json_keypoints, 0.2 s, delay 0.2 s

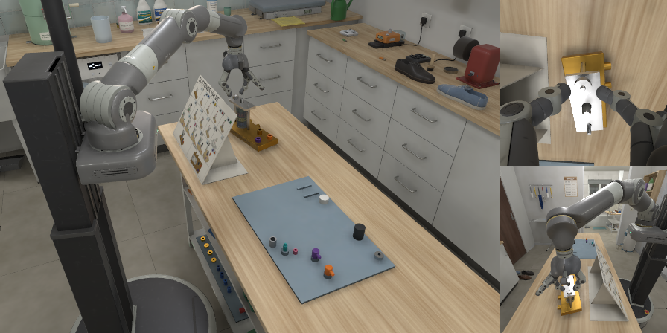R 488 620 184, 0 0 -100, 96 30 0, 35, tips 0 -30 175, 30 121 160, 0 28 178, -30 116 164. Base. Camera 268 -1061 936, 14 81 -57, 99 -17 0
{"arm": {"points": [488.3, 619.6, 303.9, 461.9, 612.0, 183.9, 514.4, 628.3, 183.9], "thumb": [0.0, -30.2, 175.4], "index": [30.3, 121.3, 159.9], "middle": [0.0, 28.0, 177.7], "ring": [-30.3, 116.0, 164.4]}, "base": [0.0, 0.0, 0.000]}

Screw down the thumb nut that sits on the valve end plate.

{"arm": {"points": [488.0, 619.9, 300.7, 471.8, 598.2, 180.5, 504.5, 643.3, 180.9], "thumb": [0.0, -30.3, 175.3], "index": [30.3, 124.3, 157.0], "middle": [0.0, 28.6, 177.6], "ring": [-30.3, 124.3, 157.4]}}
